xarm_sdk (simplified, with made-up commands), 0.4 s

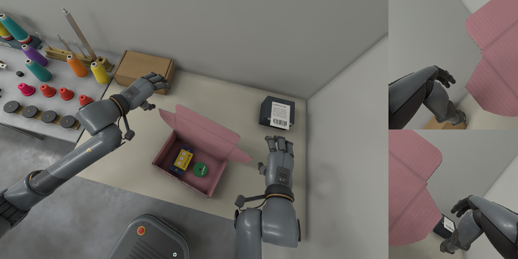R 662 -166 174, 56 14 -82, 79 19 58, 72, tips 17 2 124, 28 90 125, 6 91 125, -17 91 121. L 655 238 174, 56 -9 -82, -81 15 -57, 72, tips 17 -3 123, 28 -91 125, 6 -91 125, -17 -91 121. Base. Camera 410 -21 695, 35 16 -92, 51 -86 5
right.set_servo_cartesian([661.9, -166.2, 173.8, 144.6, -0.1, 103.4])
right.set_gripper_position(637)
right.move_thumb(16.7, 2.3, 124.1)
right.move_index(27.5, 90.4, 125.0)
right.move_middle(5.6, 91.0, 124.7)
right.move_ring(-16.6, 91.2, 121.4)
left.set_servo_cartesian([654.9, 238.2, 173.7, -145.5, 0.6, -100.2])
left.set_gripper_position(633)
left.move_thumb(16.5, -2.7, 123.3)
left.move_index(27.6, -90.9, 125.1)
left.move_middle(5.6, -90.6, 124.8)
left.move_ring(-16.5, -90.7, 121.4)
base.move(0.0, 0.0, 0.0)

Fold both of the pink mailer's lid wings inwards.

right.set_servo_cartesian([662.2, -129.3, 175.4, 143.6, 0.0, 103.4])
right.move_thumb(16.8, 2.5, 124.2)
right.move_index(27.4, 90.5, 125.1)
right.move_middle(5.6, 91.2, 124.8)
right.move_ring(-17.0, 91.6, 121.4)
left.set_servo_cartesian([654.8, 202.0, 174.5, -144.6, 0.7, -100.2])
left.set_gripper_position(631)
left.move_thumb(16.6, -2.7, 123.3)
left.move_index(27.3, -91.0, 125.1)
left.move_middle(5.6, -90.5, 124.8)
left.move_ring(-16.2, -90.3, 121.3)
